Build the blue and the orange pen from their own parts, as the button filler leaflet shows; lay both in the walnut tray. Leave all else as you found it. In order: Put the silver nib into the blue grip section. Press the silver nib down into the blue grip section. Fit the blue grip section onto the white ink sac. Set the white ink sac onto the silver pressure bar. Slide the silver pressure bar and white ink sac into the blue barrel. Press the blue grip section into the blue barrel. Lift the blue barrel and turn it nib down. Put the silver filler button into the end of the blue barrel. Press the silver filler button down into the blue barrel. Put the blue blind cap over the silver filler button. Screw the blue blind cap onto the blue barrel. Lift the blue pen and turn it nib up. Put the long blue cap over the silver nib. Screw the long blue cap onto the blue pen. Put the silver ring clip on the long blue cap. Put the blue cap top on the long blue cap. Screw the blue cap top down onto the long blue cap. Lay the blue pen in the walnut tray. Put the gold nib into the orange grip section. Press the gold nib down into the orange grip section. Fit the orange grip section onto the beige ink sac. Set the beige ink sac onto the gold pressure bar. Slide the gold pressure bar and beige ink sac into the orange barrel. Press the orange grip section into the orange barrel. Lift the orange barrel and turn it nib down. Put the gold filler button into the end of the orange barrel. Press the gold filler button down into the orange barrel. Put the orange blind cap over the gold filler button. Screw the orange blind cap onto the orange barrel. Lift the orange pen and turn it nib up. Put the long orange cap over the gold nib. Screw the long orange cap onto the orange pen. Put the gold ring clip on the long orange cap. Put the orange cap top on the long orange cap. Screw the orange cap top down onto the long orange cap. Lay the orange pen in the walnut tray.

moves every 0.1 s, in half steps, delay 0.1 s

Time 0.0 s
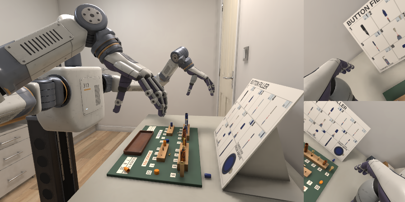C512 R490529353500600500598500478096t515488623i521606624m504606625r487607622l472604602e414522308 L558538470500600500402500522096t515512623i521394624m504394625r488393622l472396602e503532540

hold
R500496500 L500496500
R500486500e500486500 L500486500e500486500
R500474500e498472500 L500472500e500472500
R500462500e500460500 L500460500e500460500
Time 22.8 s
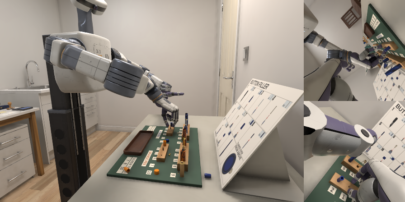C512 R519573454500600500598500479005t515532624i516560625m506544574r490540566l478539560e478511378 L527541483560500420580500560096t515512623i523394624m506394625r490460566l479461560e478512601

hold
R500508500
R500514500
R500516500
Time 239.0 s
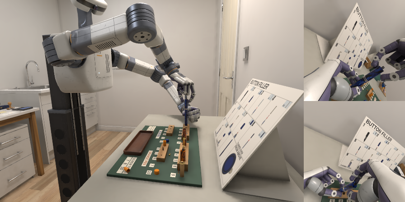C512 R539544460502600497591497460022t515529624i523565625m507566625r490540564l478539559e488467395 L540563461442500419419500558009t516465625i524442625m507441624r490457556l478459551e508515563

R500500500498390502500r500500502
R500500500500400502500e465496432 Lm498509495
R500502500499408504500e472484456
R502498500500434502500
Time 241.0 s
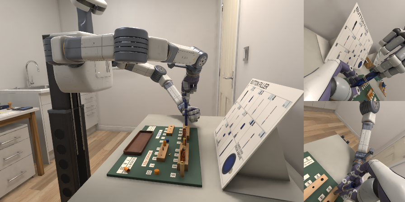C512 R539544459499600499488501599022t515529624i523565625m507565625r490540566l478539559e485489383 L540563461442500419419500558009t516465625i524442625m506441624r490457556l478459551e508515563

R500500500500388500500e543502621
R500502500498388500500
R500498500498402500500
R500498502498444502500
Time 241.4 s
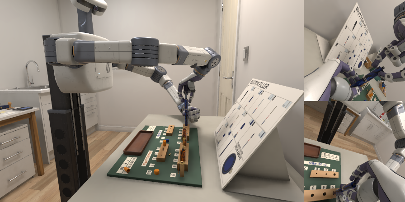C512 R539544460500600501420499560022t515529624i523565625m507565625r490540566l478539559e493491407 L540563461442500419419500558009t516465625i524442625m506441624r490457556l478459551e508515563

hold
R501500496
R501500496498500498500t500504500i500496500m499496500
hold
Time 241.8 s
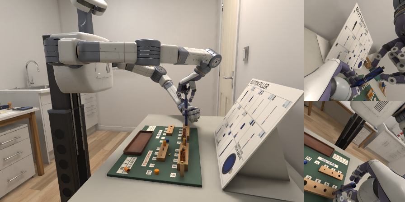C512 R539543460499600500408499539022t515529624i523565625m507565625r490540566l478539559e494491416 L540563461442500419419500558009t516465625i524442625m506441625r490457556l478459551e508515563

Rt500504500i500496500m500496500
Rt500504500i500495500m500496500 Lt502476491
Rt500504500m500496500
Rt500499500i501500500m500496500
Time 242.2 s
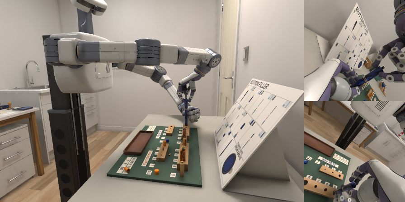C512 R539543460499600500408500539013t515533624i523561626m506561625r490540566l478539559e494491416 L540563461442500419419500558009t515465625i524442625m506441625r490457556l478459551e508515563

Ri500501500m500498500
Rt501505498i499496499m500499499
Rt501510497i499494498m500497498r500500497l501500498
Rt501507499i500496499m500499499
R500500500500516500500i500496499m500498499r500500497l501500497e500494484
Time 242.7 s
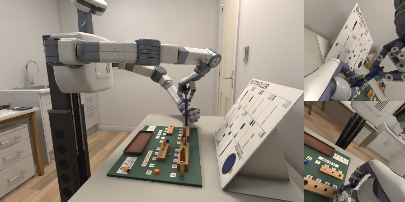C512 R539543460499600500408500539011t515534624i524559626m506559625r490540565l478539559e494491415 L540563461442500419419500558009t515465625i524442625m506441625r490457556l478459551e508515563

R500500500500554500500t501507499m500497499r500500497
R500502498498588500500t501508498i499495499l500500498
R501502496500602500500t502509497i498494498m500496498r500500497l500501498e469504380
R500500498502604498500t502510497i498493498m499495498l501501498
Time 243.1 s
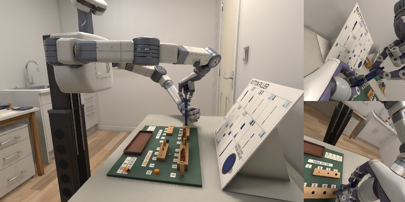C512 R539544460499600498433501574009t514535624i525559626m506559625r490540561l479539555e491491398 L540563461442500419419500558009t515465625i524442625m506441625r490457556l478459551e508515563

R498500500500606498500i498493497r500501497l501501498
R498500502500606498500t502510497l500501498e459480407
R500498500502602498500r500501498l500500498
R500498500502596498500e469438449
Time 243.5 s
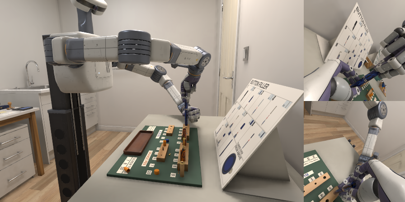C512 R539544460499600498493502600009t514535624i524559625m506558624r490541558l479541553e485489382 L540563461442500419419500558009t515465625i524442625m506441625r490457556l478459551e508515563

R500498500502582498500m500497499r500501498l500501499e478422473
R498500502502570498500
R500500502500566500500
R500498500500564500500e498442516
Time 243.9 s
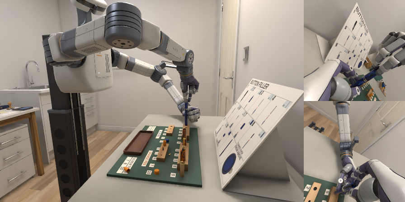C512 R539544460500600499556501583009t514535624i524559625m505558625r490542556l478542551e479471376 L540563461442500419419500558009t515465625i524442625m506441625r490457556l478459551e508515563

R500500500500564500500e503480510 Lt504477491i497514494
R500500502500564500500e507516505
R502500500500572500500
R502500500500584500500
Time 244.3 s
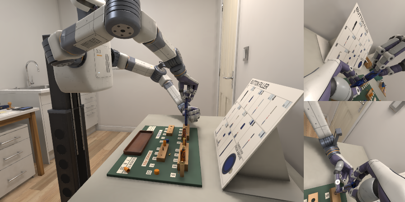C512 R539544460499600499584501554009t514535624i524559625m505558625r490542556l478542551e480469378 L540563461442500419419500558009t515465625i523442625m506441625r490457556l478459551e508515563

R502498502500594498500
R502498502500598498500e534496570
R502500500498602500500
R502500500498606500500e535502590
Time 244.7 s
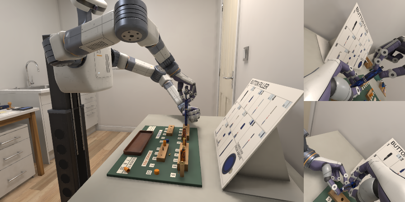C512 R539544460500600500600500493009t514535624i524559625m505558625r490542556l478542551e485470387 L540563461442500419419500558009t515465625i523441625m506441625r490457556l478459551e508515563

R500500502498606500500
R500498500498604500500
R498500500498586502500t501506498i499496499m500498499r500501500e518518569
R498500500500546502500t500501500i500499500m500499500r500500499
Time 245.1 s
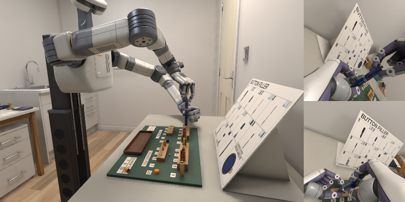C512 R539544460500600500567499426009t514535624i524559625m505558625r490542556l478542551e492473404 L540563461442500419419500558009t516465625i523441625m506441625r490457556l478459551e508515563

Rt500498500i500502500m500502500r500499500
Rt500496500i500504500m500504500r500499500
Rt501496500i500505500m500505500
hold
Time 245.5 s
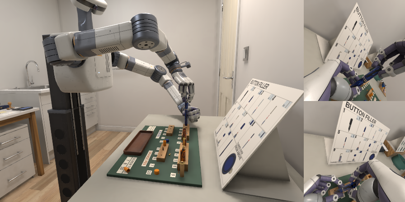C512 R539544459500600500551500414014t514532624i524561625m505560625r490541556l478542551e493474409 L540563461442500419419500558009t516465625i523441625m506441625r490457556l478459551e508515563

Rm500503500r500499502l500498502
Rr500499506l501498503
R500500500500480500500m501501500r500500505l500498506
R500500500500438500500r500500503 Lt502477491i498514495m500509496
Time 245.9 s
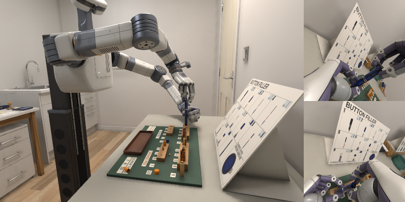C512 R539544460500600500551500414020t514529624i524565626m506564625r490540559l478540553e493474409 L540563461442500419419500558009t515465625i523441625m506441625r490457556l478459551e508515563

R500500498500406500500r500500502e478478426
R500498498502392500500r500500502l501500502
R498498500502390500500e465490406
R498500500502390500500r500500502l501500502
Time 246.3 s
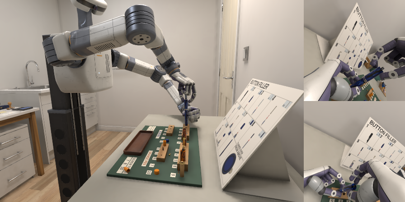C512 R539544460499600499590500456021t515529625i524565626m506564625r490540563l478539558e489471396 L540563461442500419419500558009t515465625i523441625m507441625r490457556l478459551e508515563

R500500500500392500500r500500502l500500501e463498422
R500500498502404500500e468494443
R500498500502414500500r500500501e473486460
R502498500502444500500
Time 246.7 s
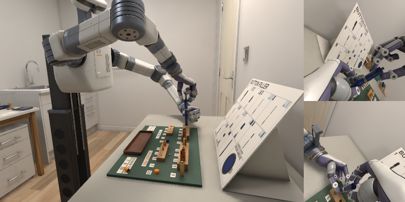C512 R539544460499600499595501531021t515529625i524565626m506564625r490541565l479539559e482470381 L540563461442500419419500558009t515465625i523441625m507441625r490457556l478459551e508515563

R504498501502476500500
hold
hold
R498500500501486496500
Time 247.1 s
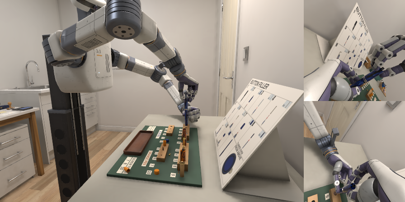C512 R539544460499600499584501554021t515529625i524565626m506564625r490541565l479539559e480469378 L540563461442500419419500558009t515465625i523441625m507441625r490457556l478459551e508515563

R494500499499470496500
R494500497498454498500
R498500500498442500500
R502500500498436500500e502554488
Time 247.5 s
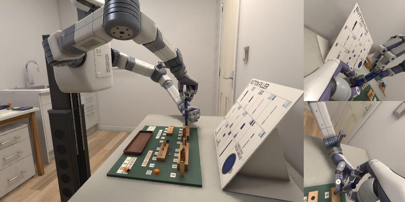C512 R538543460501600499569500573021t515529625i524565626m506564625r490541565l479539559e479472376 L540563461442500419419500558009t515465625i523441625m507441625r490457556l478459551e508515563

R502502500498430500500e505582493
R500502498500424502500
R500500500500418502500
R500498502500406500500
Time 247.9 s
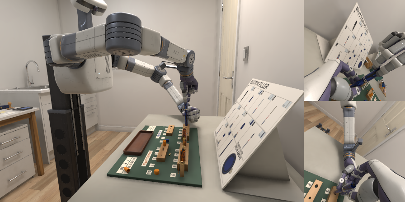C512 R539543459501600499524501597021t515529625i524565626m506564625r490541565l479539559e481487377 L540563461442500419419500558009t515465625i523441625m507441625r490457556l478459551e508516563

R500502502498394500500e541530577
R502502500498388500500
R502500500498386502500
R500502500496386501500
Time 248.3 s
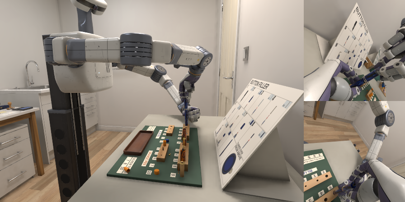C512 R539543460502600499460501591021t515529625i524565626m506564625r490541565l479539559e488491389 L540563461442500419419500558009t515465625i523441625m507441625r490457556l478459551e508515563

R500500502496388499500e530486626
R500498502496422499500
R500498500496466499500
hold
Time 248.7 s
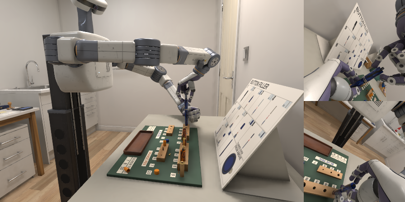C512 R539543460501600500409501541021t515529625i524565626m506564625r490541565l479539559e494491412 L540563461442500419419500558009t515465625i523441625m507441625r490457556l478459551e508515563

Rt500504500i500496500m500497501 Lt504477491i498513495
Rt500506500i500494500m500496501
Ri500494500m500495500
Rt500505500i500494500m500494500
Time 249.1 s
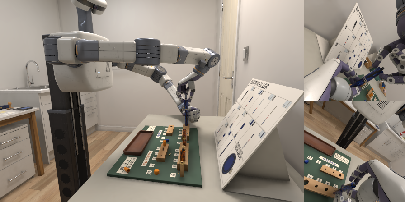C512 R539544460502600499408502538014t515533625i524561626m507561626r490541565l479539559e494490413 L540563461442500419419500558009t515465625i523441625m507441625r490457556l478459551e508515563

Rt501500500i500499500m500494500
Rt501503499i499497499m500499499
Rt501508497i499496498m500499498l500500499
R500500500t501512496i499495498m500498498r500500497l501500497
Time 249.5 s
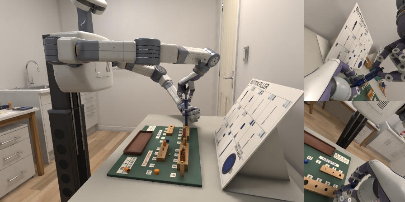C512 R539543460502600499408502538012t515532625i524559626m507558626r490541565l479539559e494490413 L540563461442500419419500558009t515465625i523441625m507441625r490457556l478459551e508515563

R500500500500504500500t501511497
R500500500500534500500t501509498
R500500498502574498500i499494498m499496498r499500497l500500498e486508415
R501500496502598498500t502509497l500500498
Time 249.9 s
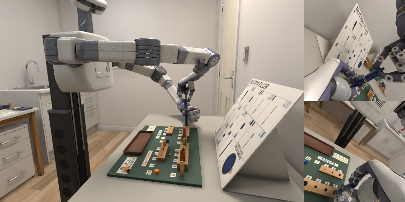C512 R539544460502600498415502553010t514534624i524559626m507559625r491540563l479539557e493491405 L540563461442500419419500558009t515465625i523441625m507441625r490457556l478459551e508515563

R499500496502604498500t503511497m499495498r500500497l500500498e464502384
R498498500502604498500t503512496i498493498r500501497l501501498
R500498502504606499500l501501498e456484401
R500498502504600499500r500501497l500501498
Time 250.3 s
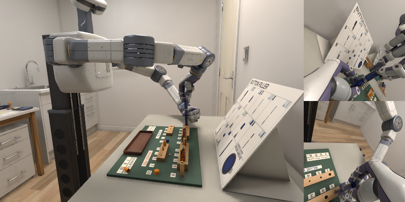C512 R539544459502600497465503594009t514535624i525559626m506558625r490540560l479539554e487491388 L540563460442500419419500558009t515465625i523441625m507441625r490457556l478459551e508515563

R500500500504596499500e464452440
R500498500503586496500
R498498500502576498500t503511497i498492497r499501499l500501499e483434479
R498498502502568498500
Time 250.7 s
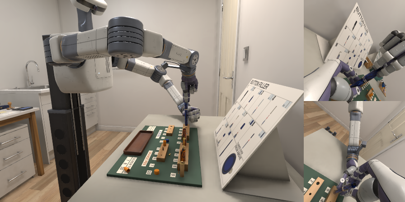C512 R539544459502600498539501592008t514535624i524559626m506558625r490541557l479540552e480479375 L540563461442500419419500558009t515465625i523441625m507441625r490457556l478459551e508515563

R500500502502564498500e496428512
R500500502502564500500
R500500502502564500500
R500500500502568500500e507480519
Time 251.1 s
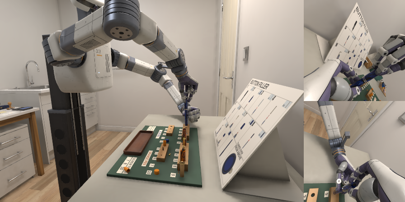C512 R539544460502600499576500565009t514535624i524559626m506557625r490542556l478541551e479468377 L540563461442500419419500558009t515465625i523441625m507441625r490457556l478459551e508515563

R500498500502578498500
R502498500500588498500
R502498502502598498500e532498561
R502500502502604498500
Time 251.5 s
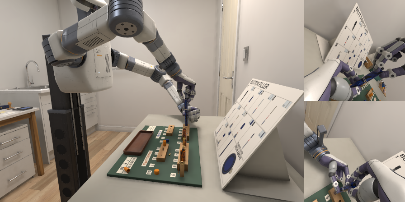C512 R538544459502600499598498521009t514535624i524559626m506557625r490542556l478541551e482467382 L540563461442500419419500558009t515465625i523441625m507441625r490457556l478459551e508515563

R502500502500606500500e536502586
R500500500500604500500
R500500500500604500500e530516589
R500500500502602500500t502510497i499493498m500497499r500501499
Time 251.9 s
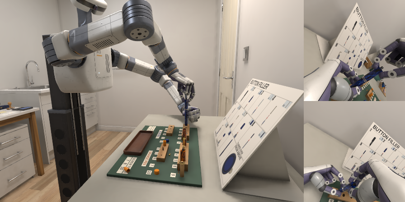C512 R539544460502600499586497449009t514535624i524559626m506557625r490542556l478541551e489468399 L540563461442500419419500558009t516465625i523441626m507441625r490457556l478459551e508515563

R498500502500572500500t501504499i499497499m500499499
R498500502500532502500t500499500i500501500m500501500r500499500
Rt500497500i500503500m500503500r500499500
R498498498500500500500t500496500i500505500m500505500
